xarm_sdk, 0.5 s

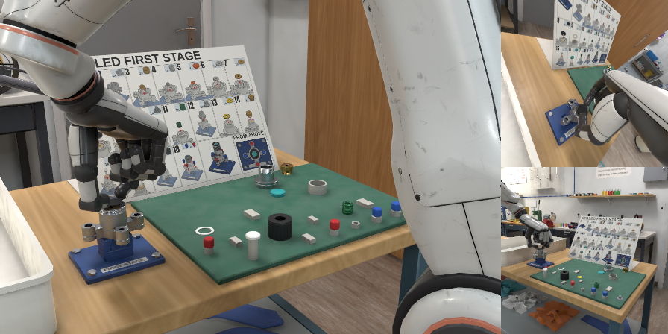R 619 47 93, 1 0 -100, 50 -87 0, 10, tips 24 43 155, 25 87 157, 9 62 96, -14 59 85, -30 57 77. Base. Camera -97 340 406, 75 -57 -32, -61 -79 0
arm.set_servo_cartesian([619.5, 46.6, 93.1, -179.9, -0.4, 29.8])
arm.set_gripper_position(64)
arm.move_thumb(23.9, 43.2, 154.5)
arm.move_index(24.8, 87.5, 157.3)
arm.move_middle(9.2, 61.9, 96.0)
arm.move_ring(-13.9, 58.9, 85.3)
arm.move_little(-30.1, 56.8, 77.3)
base.move(0.0, 0.0, 0.0)

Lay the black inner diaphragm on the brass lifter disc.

arm.set_servo_cartesian([620.1, 46.5, 89.5, -180.0, -0.5, 29.9])
arm.set_gripper_position(42)
arm.move_thumb(23.8, 44.7, 153.6)
arm.move_index(24.8, 84.3, 156.0)
arm.move_middle(9.1, 61.8, 96.1)
arm.move_ring(-14.0, 58.9, 85.1)
arm.move_little(-29.5, 56.8, 77.5)
base.move(-0.1, -0.2, 0.0)
